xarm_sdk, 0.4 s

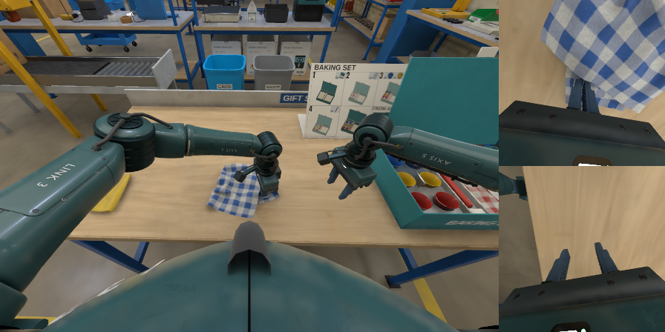R 422 -261 94, 0 0 -100, 95 30 1, 48. L 457 -50 17, -1 -1 -100, 97 23 -1, 4. Base. Head 0 49. Camera 107 0 550, 66 0 -75, 0 -100 0
right.set_servo_cartesian([421.5, -261.1, 94.1, 179.7, -0.1, 107.3])
right.set_gripper_position(368)
left.set_servo_cartesian([457.3, -49.5, 17.1, -179.5, 0.7, 103.5])
left.set_gripper_position(32)
base.move(0.0, 0.0, 0.0)
head.move(0.0, 48.8)

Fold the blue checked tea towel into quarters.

right.set_servo_cartesian([421.7, -261.1, 94.1, 179.7, -0.1, 107.3])
left.set_servo_cartesian([457.4, -49.5, 15.7, -179.4, 0.6, 103.4])
left.set_gripper_position(108)
base.move(0.1, 0.1, 0.0)
head.move(0.2, 48.8)
